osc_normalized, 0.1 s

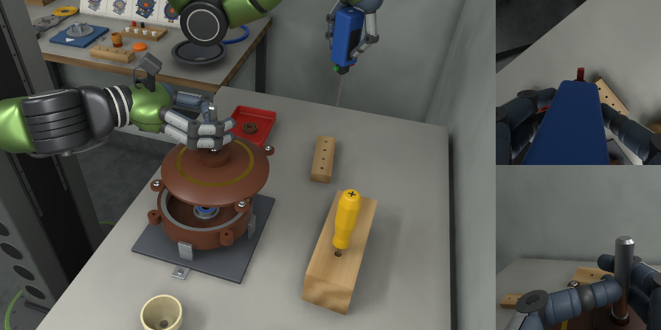R 458 -78 235, 96 24 -14, 24 -97 0, 0, tips 0 24 118, 12 27 143, -12 29 144. L 583 273 208, -11 -4 -99, 76 -65 -5, 35, tips 0 24 143, 12 -28 146, -12 -28 146. Base. Camera 652 -562 597, -24 71 -66, 95 32 0

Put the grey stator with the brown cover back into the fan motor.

[-0.045, 0.027, -0.065, 0.000, 0.000, 0.000, 1.00, 0.000, 0.000, 0.000, 0.000, 0.000, 0.000, 0.000, 0.000, 0.000, 0.000, 0.000, 0.000, 0.000, 0.000, 0.000, 0.69, 0.000, 0.000, 0.000, 0.000, 0.000, 0.000, 0.000, 0.000, 0.000, 0.000, 0.000, 0.000]
